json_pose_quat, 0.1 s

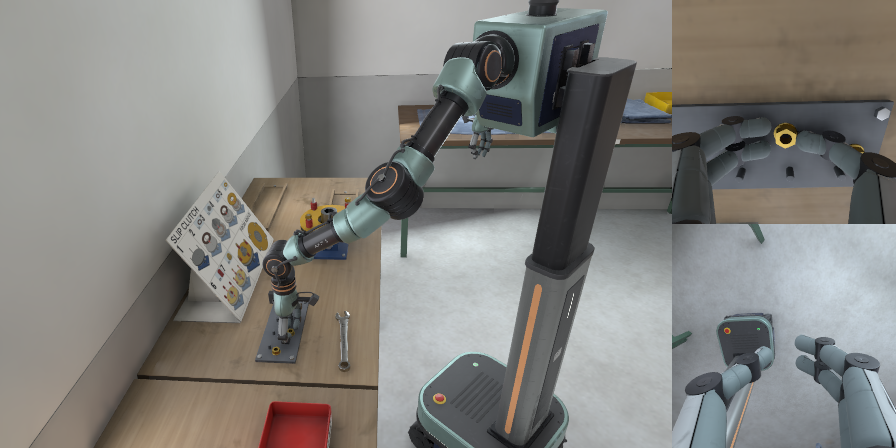R 363 -322 1040, 0 0 -100, 0 -100 0, 22, tips 0 -20 145, 12 19 146, -12 19 147. L 267 656 857, -1 0 -100, -62 79 0, 22, tips 0 20 129, 12 -19 130, -12 -19 130. Base. Camera -502 1142 1699, 66 -56 -50, -67 -74 -4
{"right": {"position": [0.363, -0.322, 1.040], "rotation": [0.002, -1.000, -0.002, 0.000], "gripper": 0.022, "thumb": [0.000, -0.020, 0.145], "index": [0.012, 0.019, 0.146], "middle": [-0.012, 0.019, 0.147]}, "left": {"position": [0.267, 0.656, 0.857], "rotation": [0.003, 0.326, -0.945, -0.001], "gripper": 0.022, "thumb": [0.000, 0.020, 0.129], "index": [0.012, -0.019, 0.130], "middle": [-0.012, -0.019, 0.130]}, "base": [0.000, 0.000, 0.000]}

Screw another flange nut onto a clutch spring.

{"right": {"position": [0.363, -0.321, 1.040], "index": [0.012, 0.018, 0.146]}, "left": {"position": [0.266, 0.656, 0.856], "rotation": [0.004, 0.326, -0.945, -0.001], "gripper": 0.015, "thumb": [0.000, 0.018, 0.129], "index": [0.012, -0.015, 0.130], "middle": [-0.012, -0.015, 0.130]}}
